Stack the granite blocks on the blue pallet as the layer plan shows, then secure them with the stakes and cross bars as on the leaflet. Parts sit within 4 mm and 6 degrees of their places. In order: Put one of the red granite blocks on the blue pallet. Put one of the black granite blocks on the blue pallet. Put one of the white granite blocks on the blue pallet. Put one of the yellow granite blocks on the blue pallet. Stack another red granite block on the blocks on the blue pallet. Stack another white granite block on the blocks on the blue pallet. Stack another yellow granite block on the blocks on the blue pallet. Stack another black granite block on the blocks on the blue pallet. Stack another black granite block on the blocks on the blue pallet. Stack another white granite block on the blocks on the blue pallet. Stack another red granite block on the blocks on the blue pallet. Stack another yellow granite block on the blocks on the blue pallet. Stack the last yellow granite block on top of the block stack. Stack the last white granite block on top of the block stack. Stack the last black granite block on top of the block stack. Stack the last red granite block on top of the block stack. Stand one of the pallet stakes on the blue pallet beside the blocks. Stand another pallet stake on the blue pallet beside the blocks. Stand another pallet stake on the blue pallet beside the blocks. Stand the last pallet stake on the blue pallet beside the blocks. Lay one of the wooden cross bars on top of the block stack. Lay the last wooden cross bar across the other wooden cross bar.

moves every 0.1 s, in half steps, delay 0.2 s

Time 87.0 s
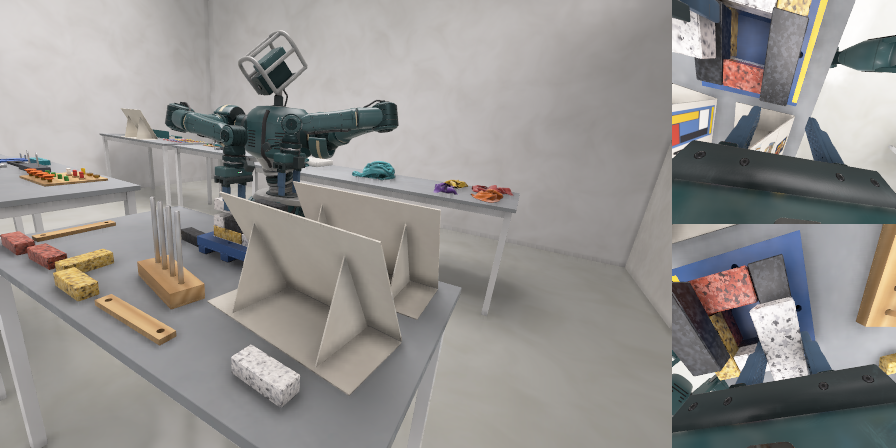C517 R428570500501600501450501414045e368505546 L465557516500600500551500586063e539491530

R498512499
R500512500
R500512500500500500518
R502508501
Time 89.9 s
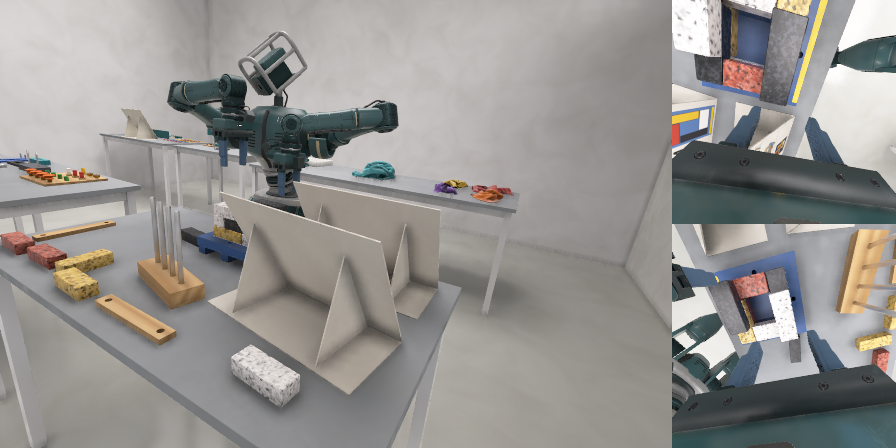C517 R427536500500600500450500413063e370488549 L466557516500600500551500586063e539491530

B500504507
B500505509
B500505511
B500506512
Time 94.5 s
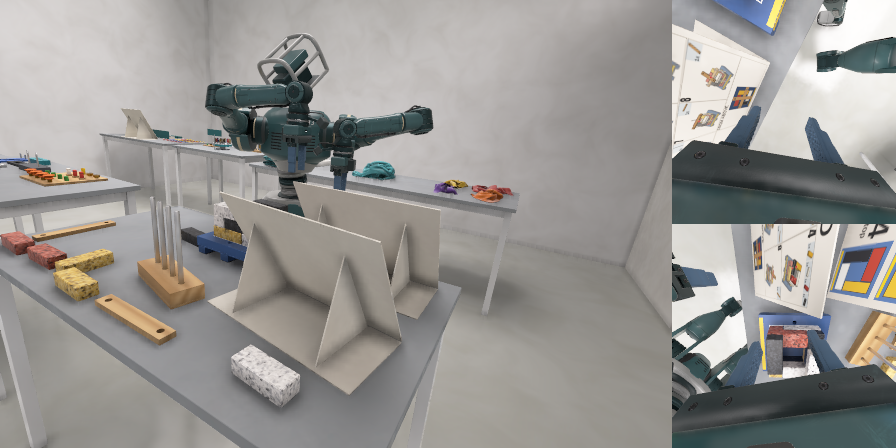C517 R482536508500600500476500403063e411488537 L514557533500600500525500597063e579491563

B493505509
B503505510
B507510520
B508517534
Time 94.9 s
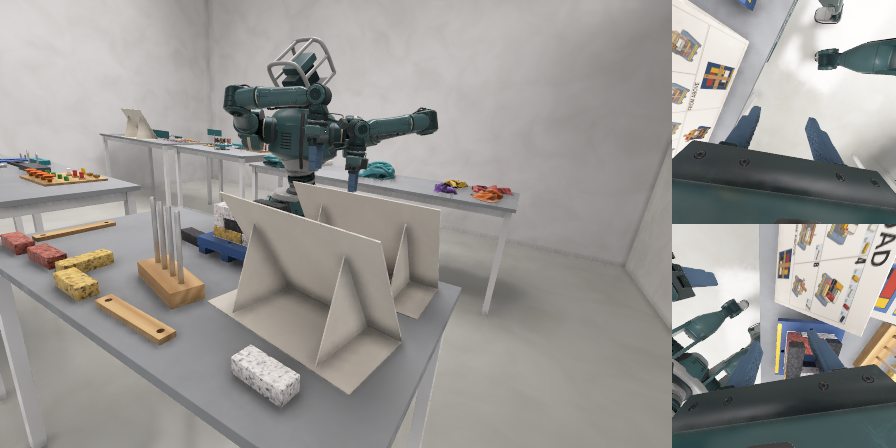C517 R489536511501600500480500402063e418488540 L520557538500600500521500598063e586491574

B508523546
B510529555
B511533562
B512535567
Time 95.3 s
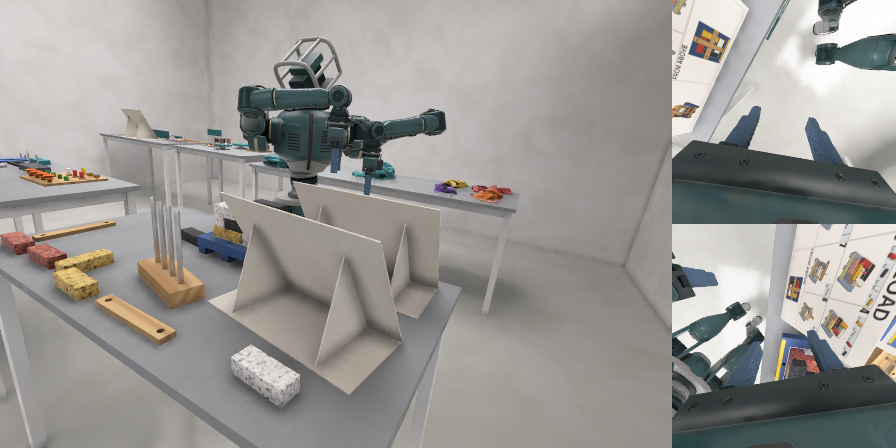C517 R511536512500600500492500400063e439488532 L539557542500600500510500600063e600491586

B512537571
B512538573
B512538575
B513537573
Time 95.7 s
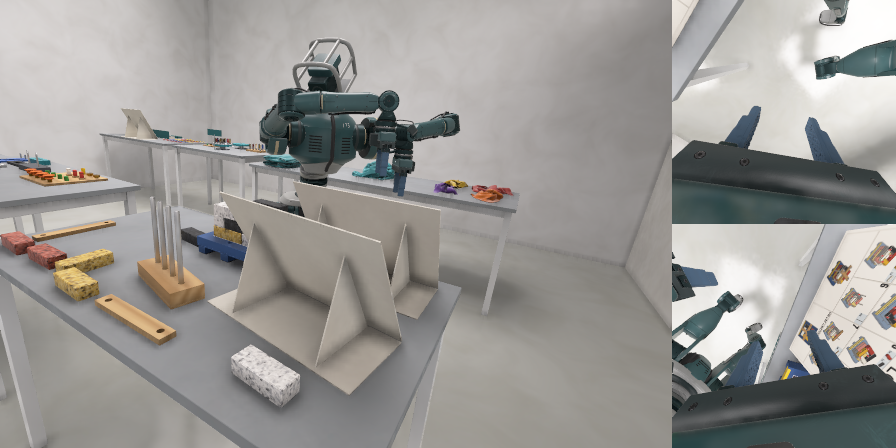C517 R549536519500600500512500401063e474488524 L570557555500600500490500599063e622491609

B512535567
B511532561
B509527553
B508522544
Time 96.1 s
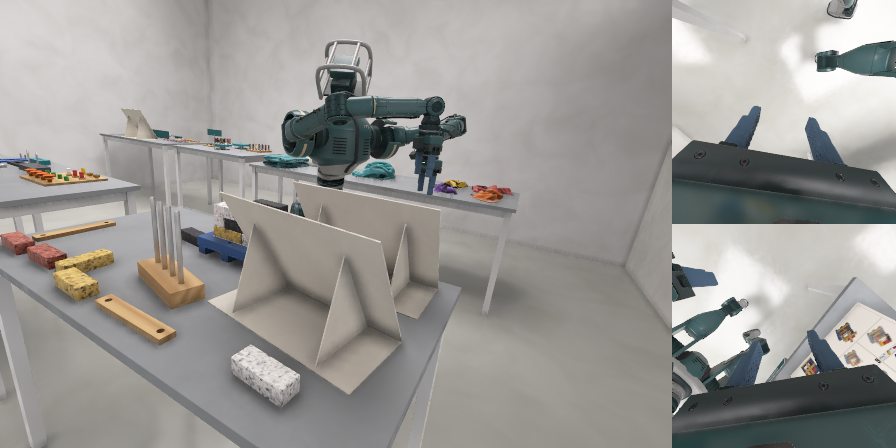C517 R584536534500600500531500405063e509488524 L598557573500600500470500595063e637491637

B506517533
B505511522
hold
B503502502
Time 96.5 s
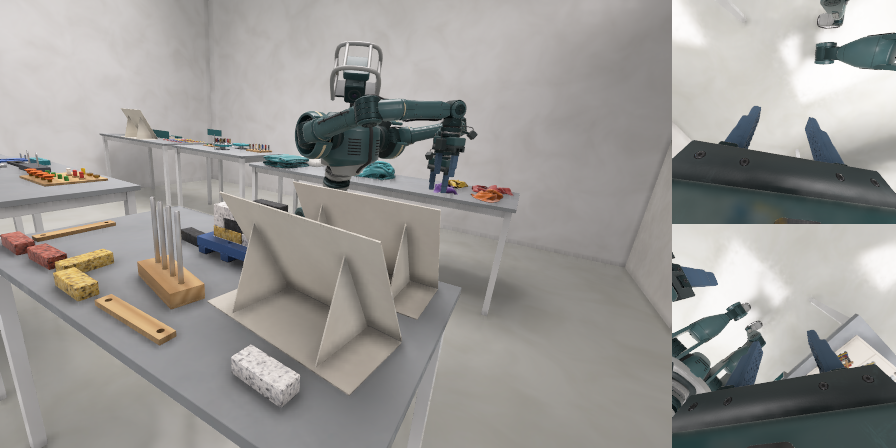C517 R601536544500600500541500409063e528488526 L611557584500600500460500592063e643491652

B507503499
B514507500
B520510500
B526513500
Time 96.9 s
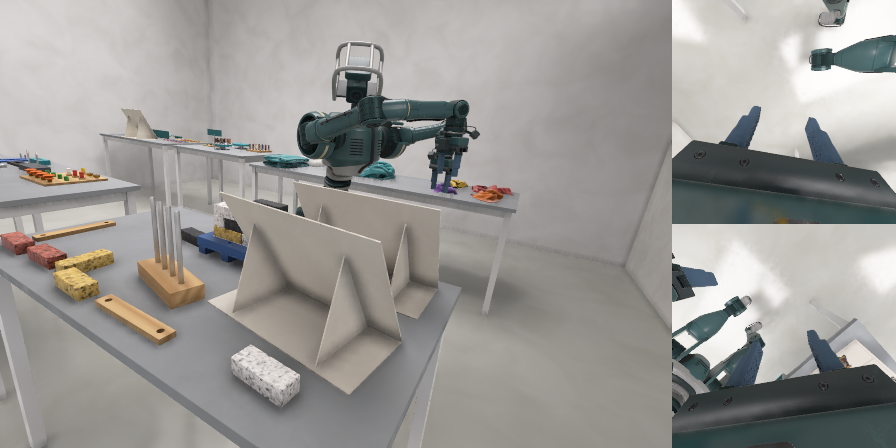C517 R605536542500600500541500409063e531488525 L615557583500600500460500592063e646491651

B532515499
B538518499
B542520499
B547523500
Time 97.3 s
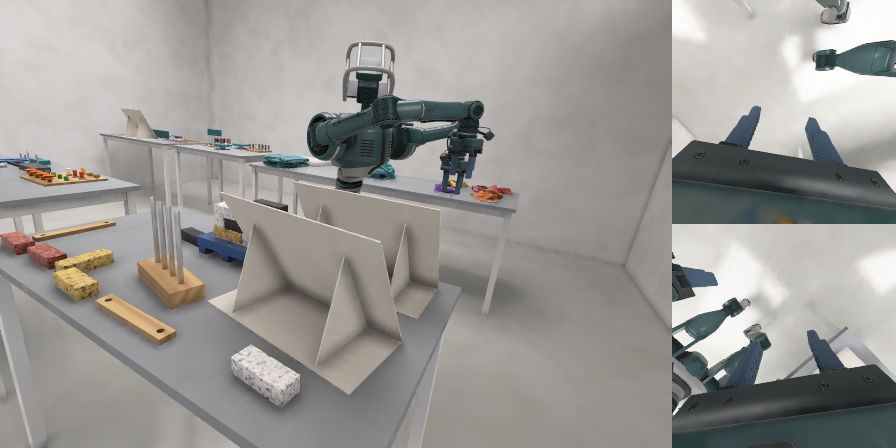C517 R619536535500600500541500409063e543488518 L628557575500600500460500592063e659491644

B551525500
B555526499
B559528499
B561529499
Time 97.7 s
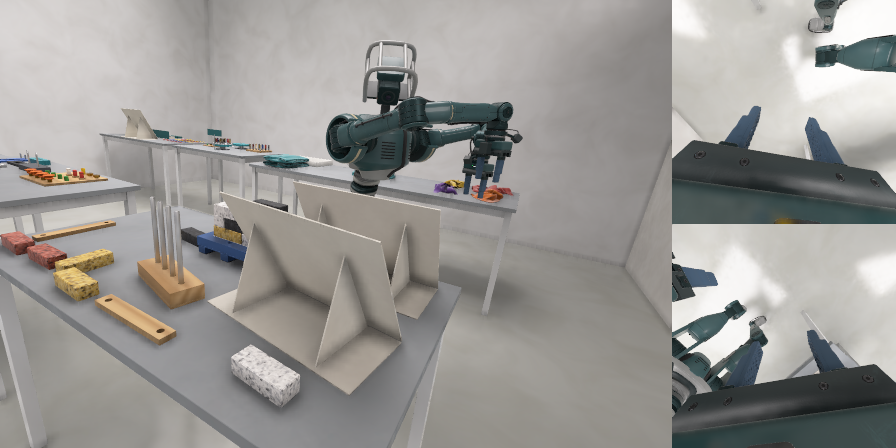C517 R640536524500600500541500409063e564488508 L650557564500600500460500592063e680491634

B564531499
B566531499
B568533499
B569533499
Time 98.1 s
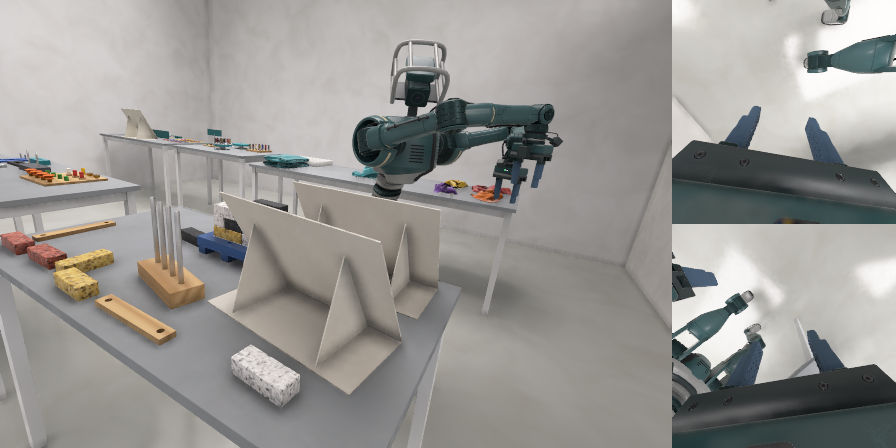C517 R663536512500600500540500409063e590488495 L673557553500600500461500592063e706491620

B568533499
B568532499
B568532499
B567532499
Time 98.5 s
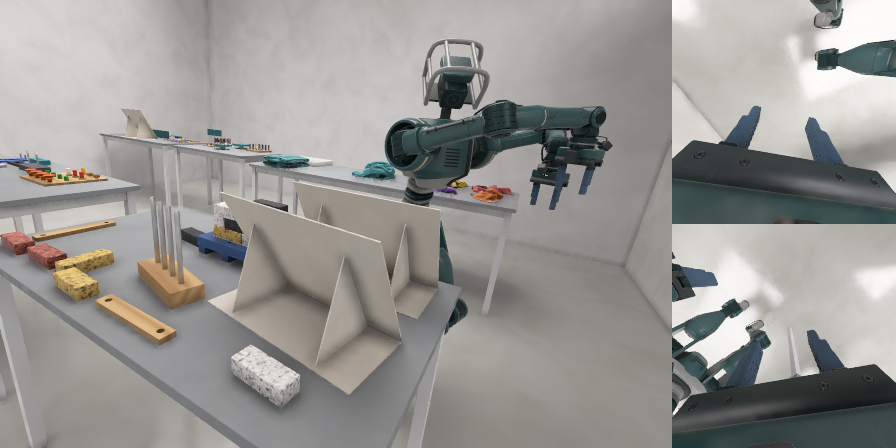C517 R691536498500600500540500408063e618488480 L701557538500600500461500592063e734491605

B565531499
B563530499
B558528499
B555526499
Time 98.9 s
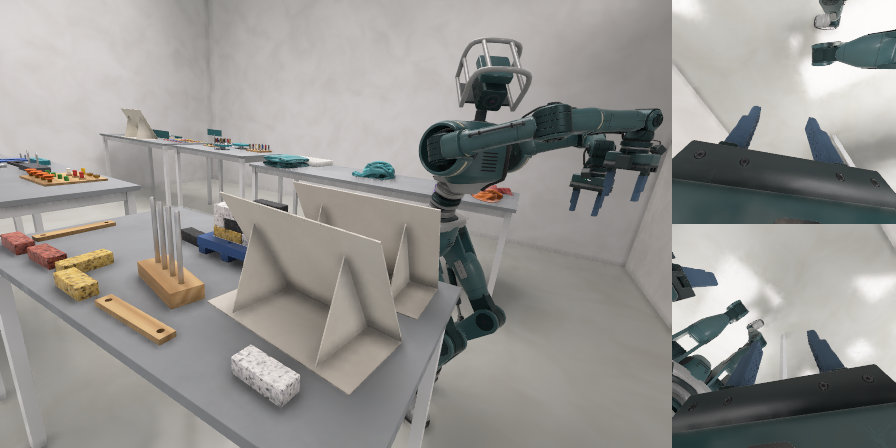C517 R718536484500600500540500408063e644488466 L728557524500600500461500592063e761491591

B551525499
B547523499
B542520499
B538518500
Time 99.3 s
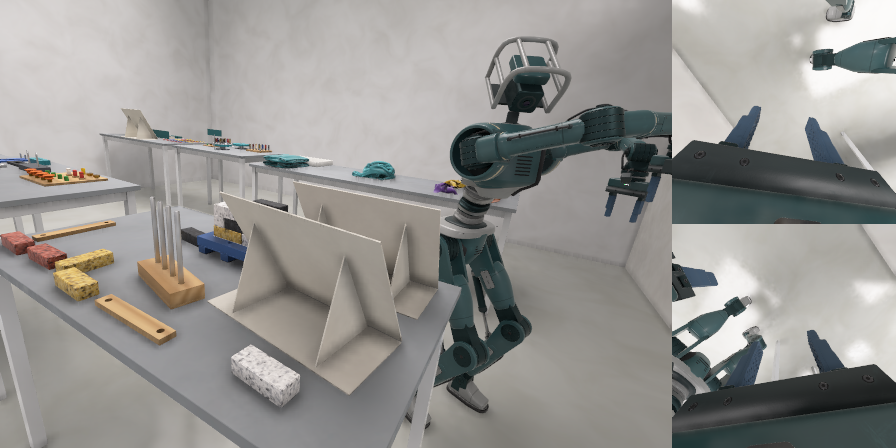C517 R739536472500600501540500408063e666488456 L750557512500600500461500592063e783491580

B532515500
B526513500
B520510499
B515507499
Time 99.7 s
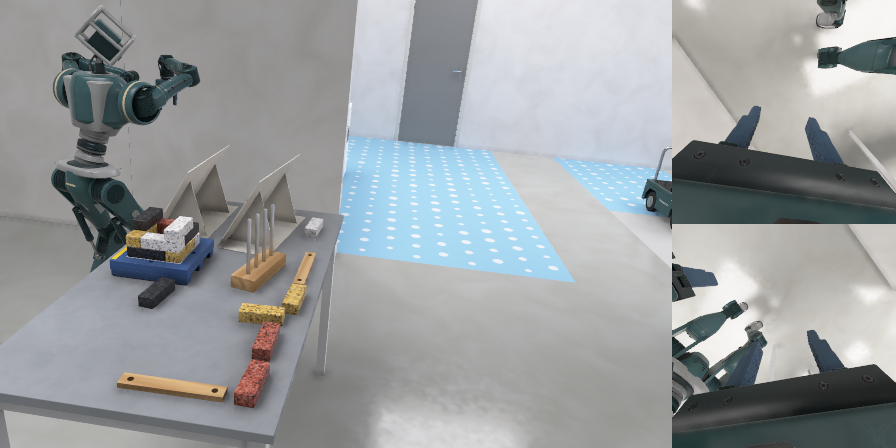C521 R291625940500600500568501573063e336577879 L250647933500600500431500427063e175580936

B509504500
B504501500
B504500496
B509500491
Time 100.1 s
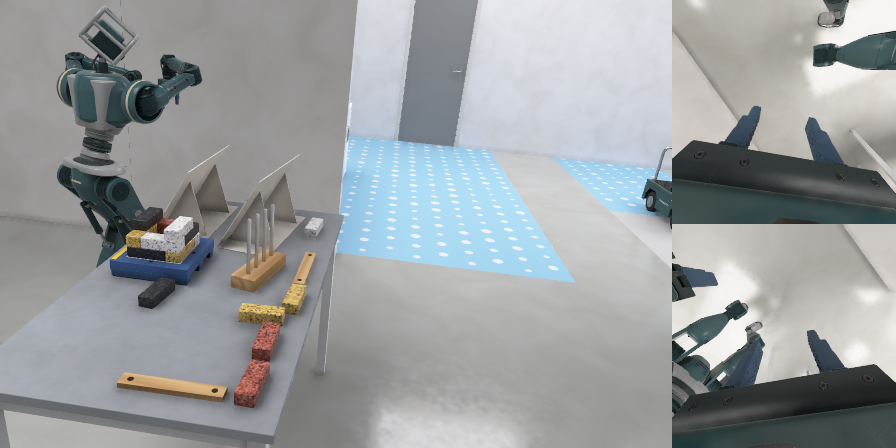C521 R291625945500600500568500573063e336577884 L251646938500600500431500427063e176580941

B516500485
B522500480
B528499475
B534499470
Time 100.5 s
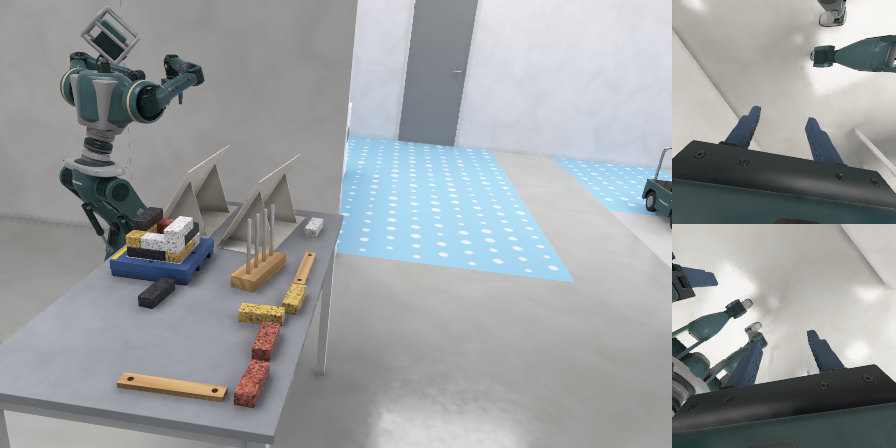C521 R298625948500600500571500571063e341577886 L257646943500600500428500430063e183580949

B539499465
B543499460
B548498456
B553498452
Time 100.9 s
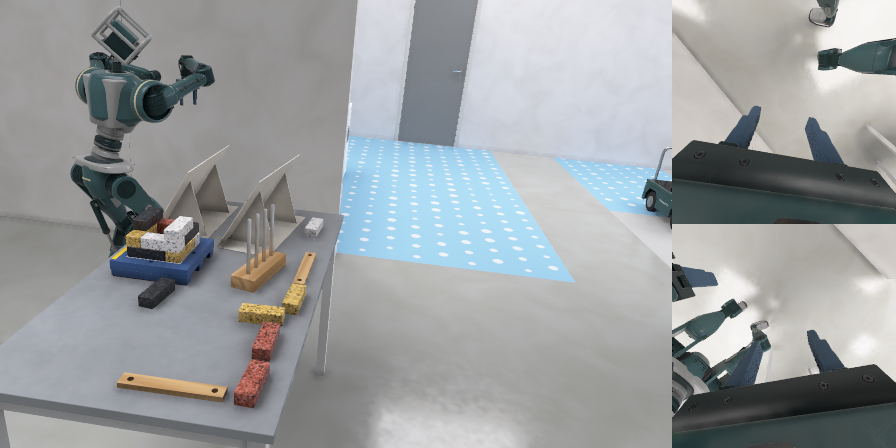C521 R318625956500600500577500563063e354577890 L276646955500600500422500438063e203580968

B557498448
B561497444
B565496440
B567496438
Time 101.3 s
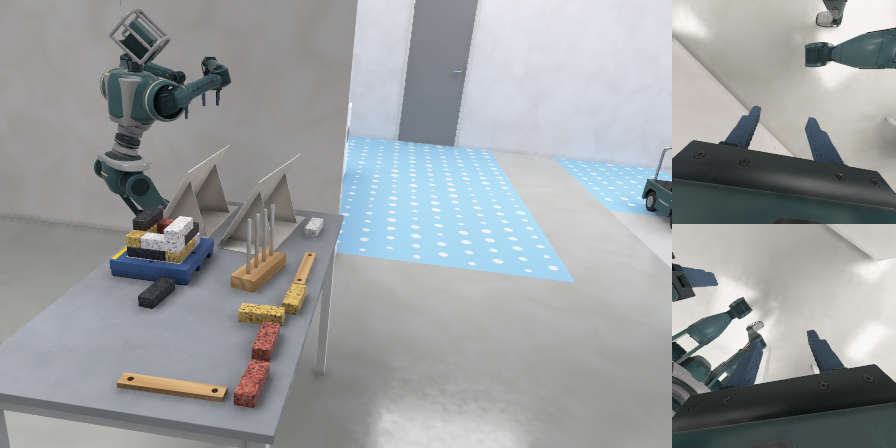C521 R352625965500600500587500549063e374577893 L311646971500600500412500452063e236580993

B570496436
B573496434
B575496432
B576496430
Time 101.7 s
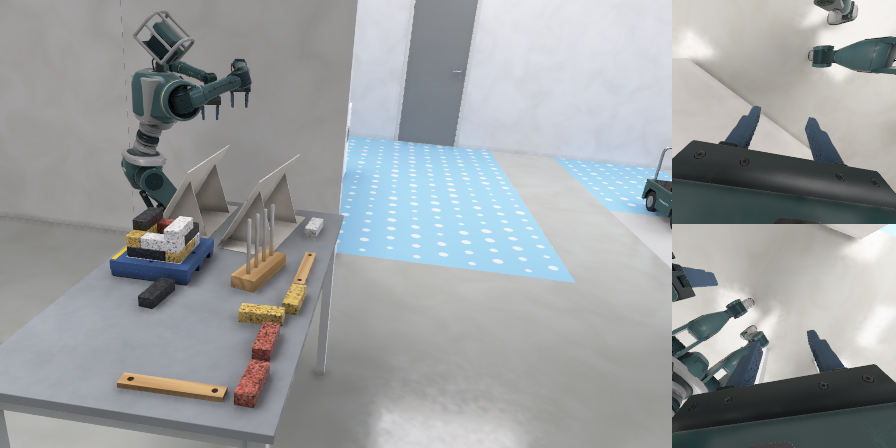C521 R392625968500600500595500532063e400577893 L353646981500600500405500469063e282580999

B577495429
B577495429
B577495430
B577495430
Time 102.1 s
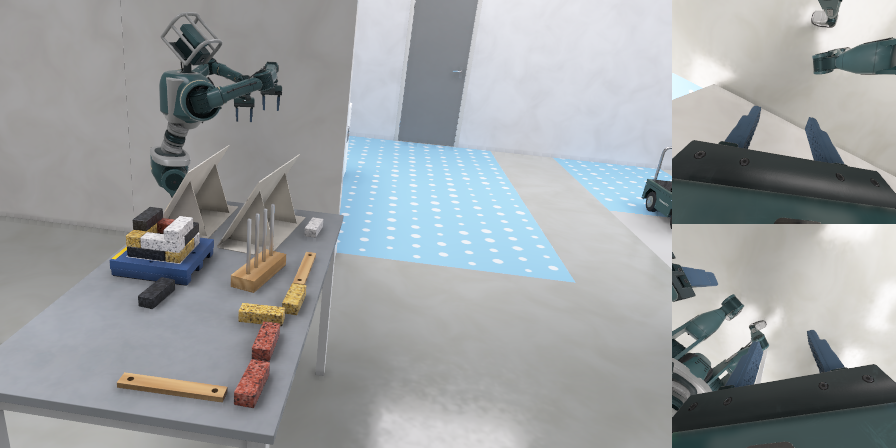C521 R430625963500600500599500514063e427577888 L394646984500600500401500487063e337580999

B574495432
B574496431
B572496433
B570496436
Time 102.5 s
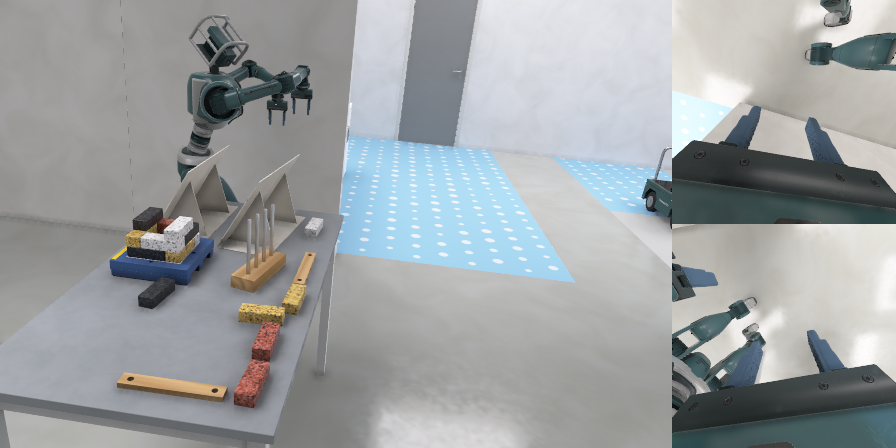C521 R475625948500600500600500492063e452577877 L444646976500600500400500509063e394580999

B567496439
B563497442
B561497444
B557498448
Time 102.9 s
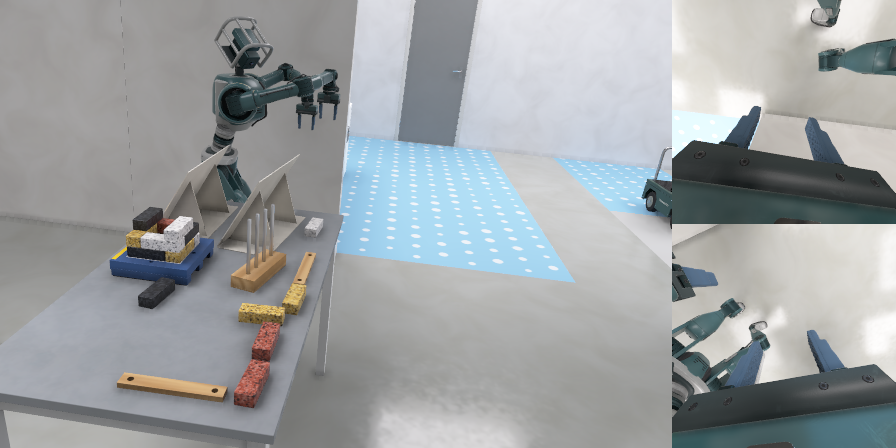C521 R507625930500600500597500474063e472577863 L481646963500600500404500527063e444580999

B553498452
B548498456
B543499460
B538499465
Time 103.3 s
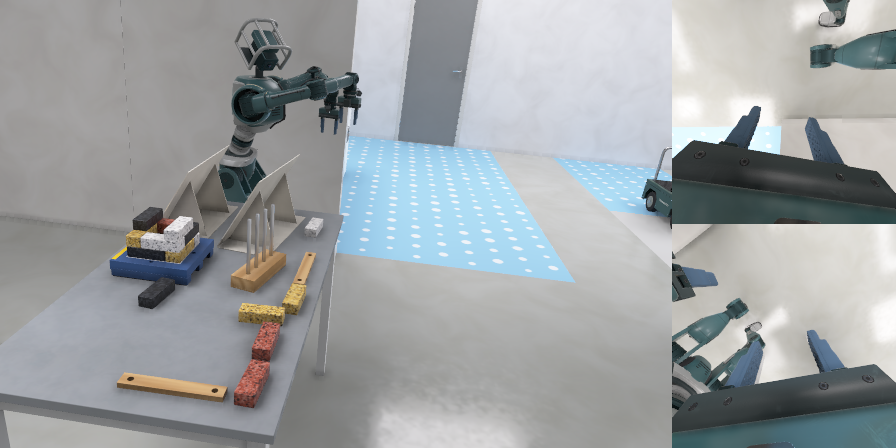C521 R527625914500600500593500463063e487577850 L506646950500600500408500538063e482580999

B532499471
B526499476
B520500481
B515500486
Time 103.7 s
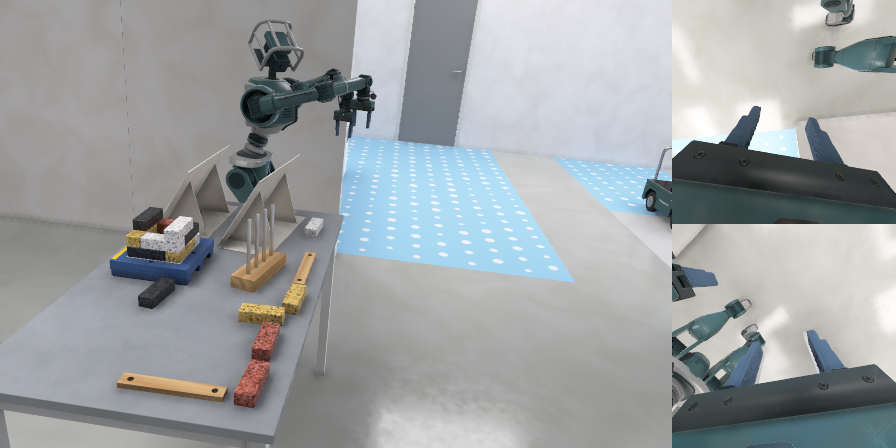C521 R540625901500600500589501455063e494577841 L522646938500600500411500546063e505580999

B509500492
hold
B504502498
B509504495
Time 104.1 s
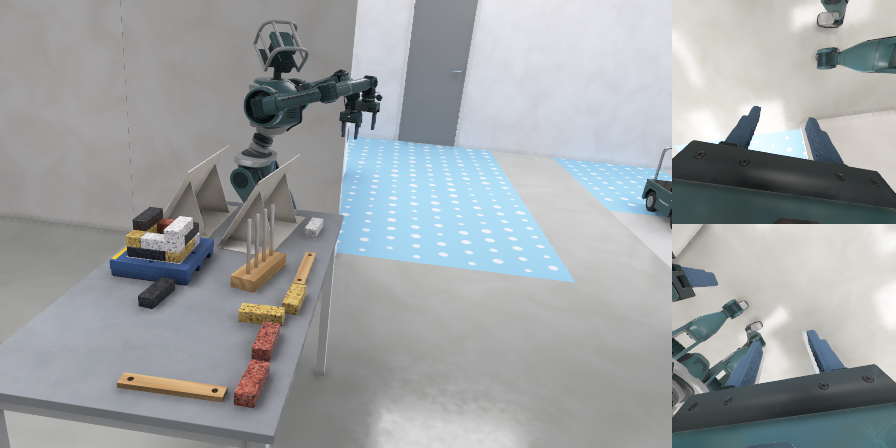C521 R544625896500600500588501452063e497577838 L527646934500600500413500549063e512580999

B516506490
B523507486
B529509483
B534511480
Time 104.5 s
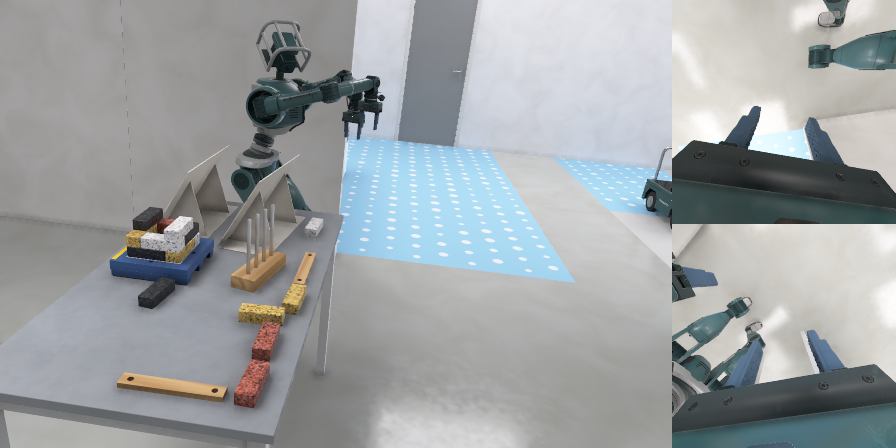C521 R550625894500600500587500450063e501577837 L534646932500600500414500551063e521580999

B539513476
B545515473
B550516470
B554517468
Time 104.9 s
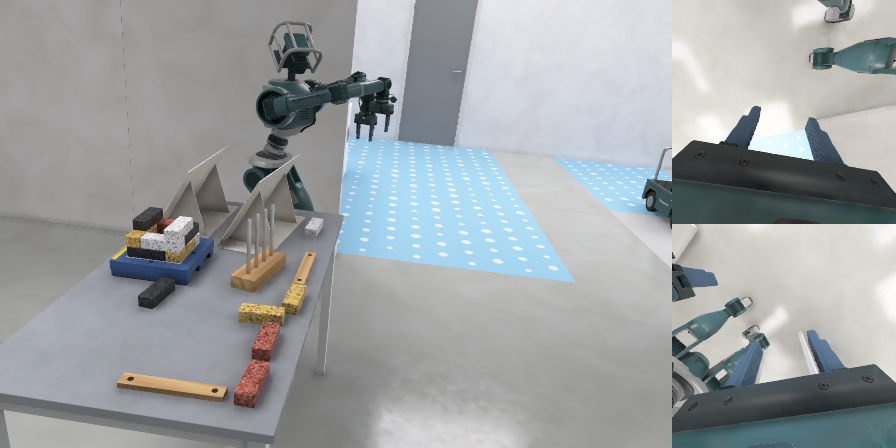C521 R565625887500600500583500444063e513577833 L552646926500600500418500557063e544580999

B558519465
B562520463
B565521461
B568521459
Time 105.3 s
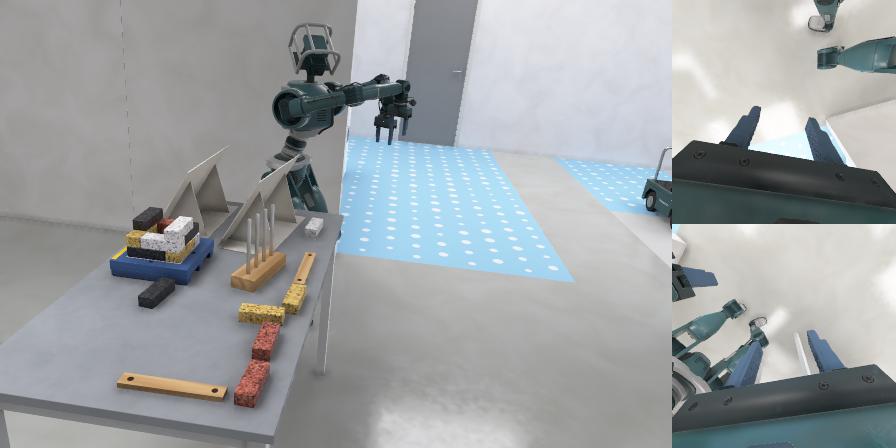C521 R587625874500600500577500436063e529577825 L578646914500600500423500564063e577580989

B570521458
B572522457
B573523456
B572523457
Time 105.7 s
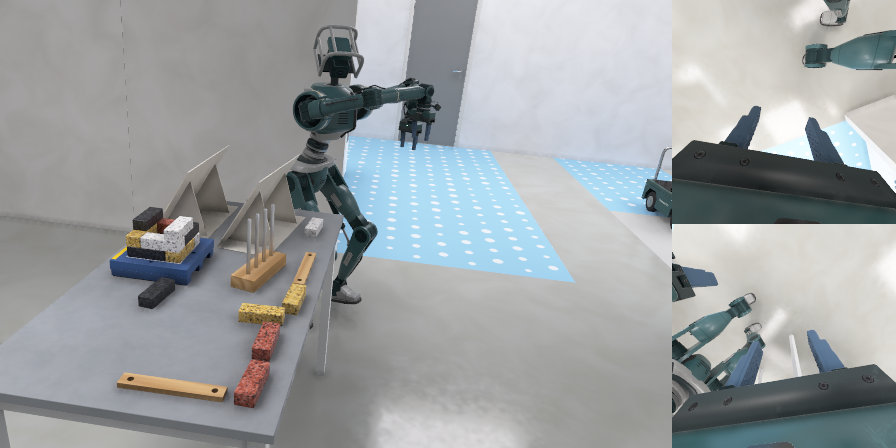C521 R615625852500600500568500426063e549577814 L612646894500600500433500574063e616580971

B573522456
B573522456
B572522457
B569522459
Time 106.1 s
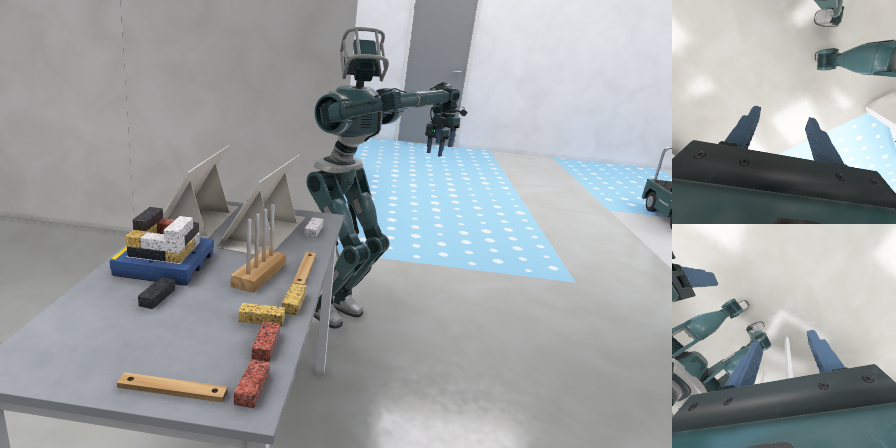C521 R636625832500600500559500419063e568577800 L637646874500600500442500581063e654580947

B567521460
B564520461
B561519463
B558519465
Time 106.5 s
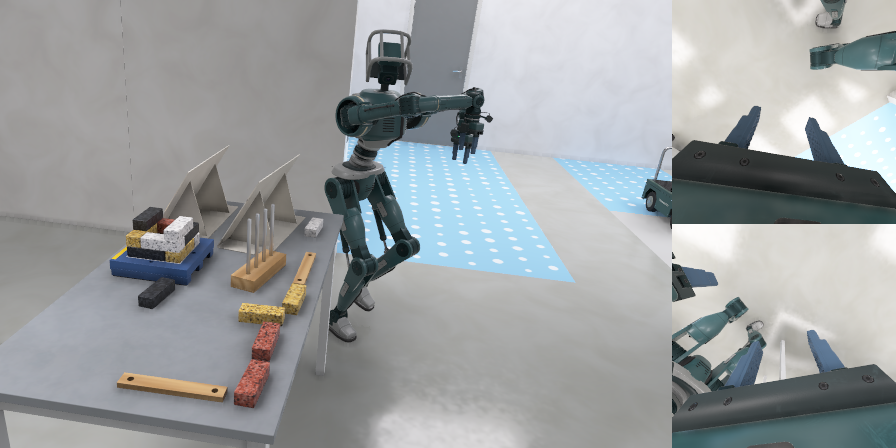C521 R657625806500600500548500412063e583577784 L663646847500600500453500588063e687580920

B553518468
B549516470
B545514473
B539513477
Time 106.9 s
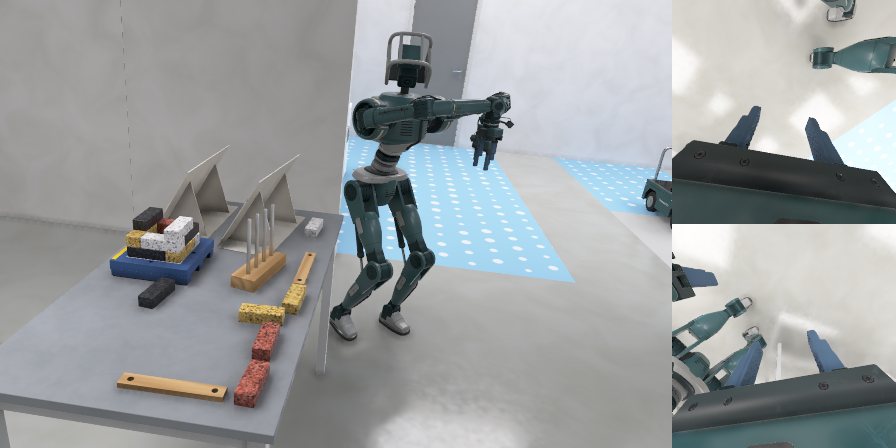C521 R668625788500600500540500409063e595577771 L678646829500600500461500592063e711580896

B533511480
B528509483
B522507487
B516506490
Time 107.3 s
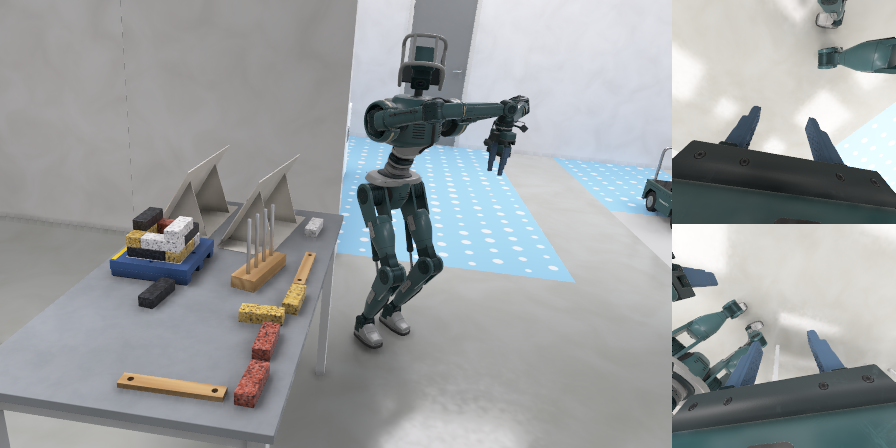C521 R676625774500600500535500406063e601577761 L688646814500600500466500594063e725580879

B510504494
B505502497
B508501494
B518500484
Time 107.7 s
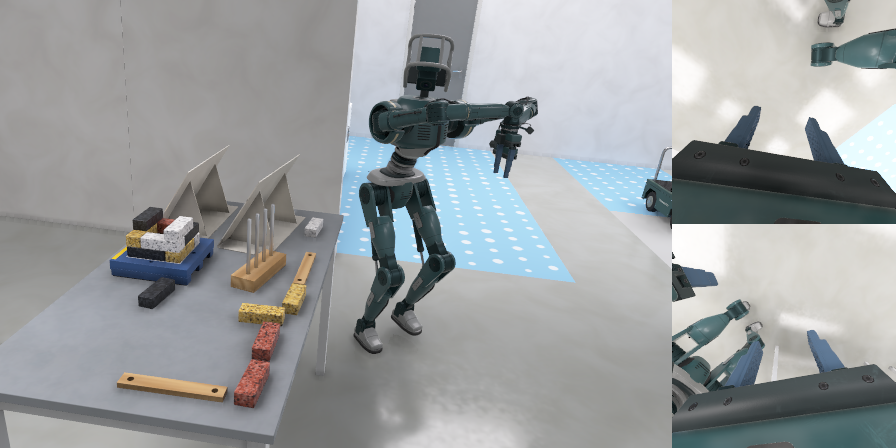C521 R678625770500600500533500406063e604577758 L691646809500600500468500595063e729580874

B532500472
B545501462
B555501454
B562501449
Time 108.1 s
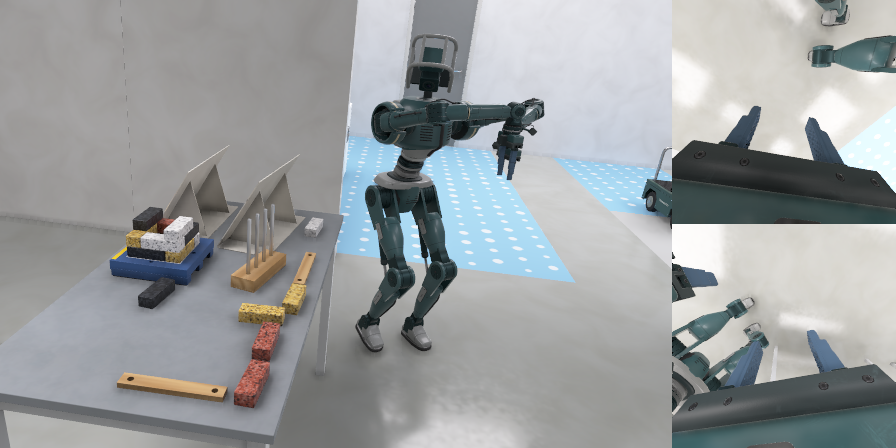C521 R678625751500600500524500403063e603577749 L694646789500600500477500597063e736580855

B565500446
B567500443
B565500445
B561500448
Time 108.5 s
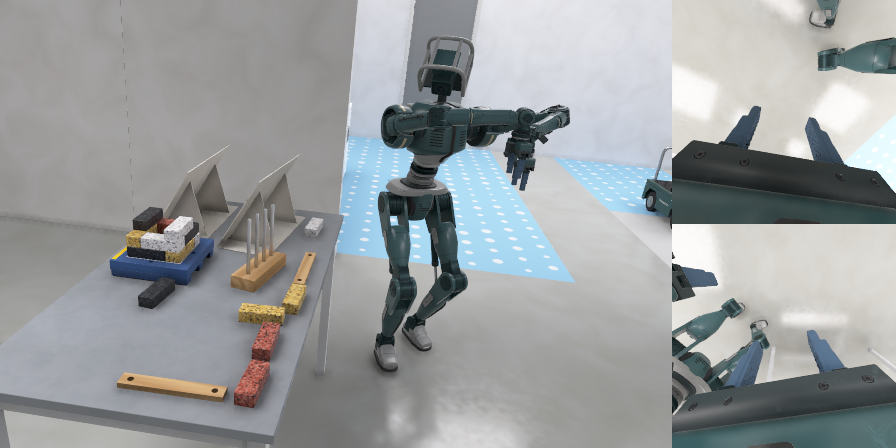C521 R675625721500600500511500401063e600577726 L697646756500600500490500600063e748580811

B554500454
B545500461
B534500471
B522500481
